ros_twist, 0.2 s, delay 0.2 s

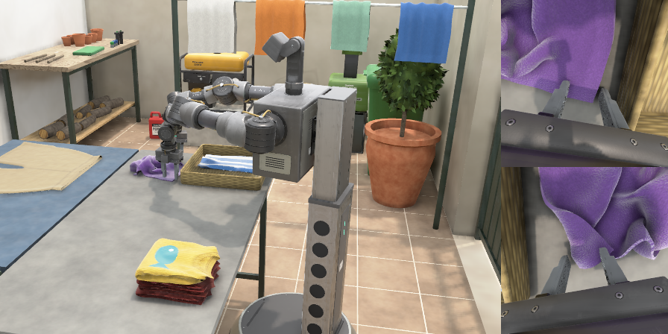R 700 -215 34, 0 3 -100, 81 59 2, 47. L 613 -34 21, 2 -7 -100, -100 -8 -2, 47. Base. Camera -582 1795 923, 38 -85 -37, -91 -41 1

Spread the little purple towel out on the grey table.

right_twist: {linear: {x: -0.006, y: -0.002, z: -0.018}, angular: {x: 0.00, y: 0.00, z: 0.00}}
right_gripper: {position: 0.055}
left_twist: {linear: {x: 0.000, y: 0.000, z: 0.000}, angular: {x: 0.00, y: 0.00, z: 0.00}}
left_gripper: {position: 0.047}
cmd_vel: {linear: {x: 0.000, y: 0.000}, angular: {z: 0.00}}
